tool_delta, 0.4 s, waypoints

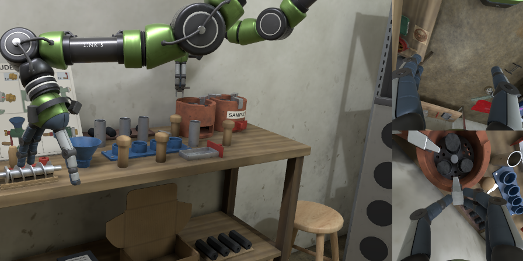R -42 270 1635, 4 100 -5, 8 -5 -100, 17, tips 0 -17 145, 12 17 146, -12 17 146. L -270 320 806, 0 100 0, 84 0 -55, 126, tips 0 75 145, 12 -74 147, -12 -74 147. Base. Camera 457, 2 26 96, 100 -8 0

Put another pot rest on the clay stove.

R499500511503500500485t500511496i500490496m500491497 L500500500 B500500500
